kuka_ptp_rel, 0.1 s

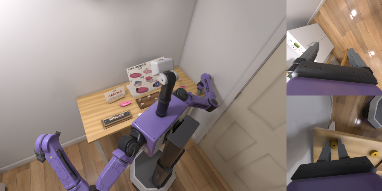R joints 117 144 73 87 -78 -107 -20, 55 -725 15, 0 -1 -100, -2 100 -1, 25. L joints 144 111 71 116 -57 -145 166, 359 588 285, 26 31 -91, -88 -32 -36, 94. Torso joints 753. Base. Camera -181 445 1142, 42 -50 -76, -73 -68 4

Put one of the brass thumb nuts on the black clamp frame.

R: PTP_REL {A1 -0.80, A2 -0.13, A3 0.68, A4 0.40, A5 0.87, A6 -0.48, A7 0.46}
R: GRIP(0.0)
